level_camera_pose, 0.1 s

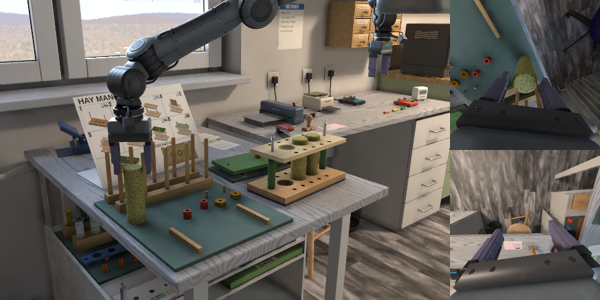R 604 210 1666, 0 100 0, -71 0 -71, 94. L -224 350 958, 0 100 0, -100 0 -3, 66. Base. Camera 1253, 0 30 95, 100 0 0
R651553667500600500429500429094 L444588490500600500400500497066 B500500500

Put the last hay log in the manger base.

L444588490500600500400500497036
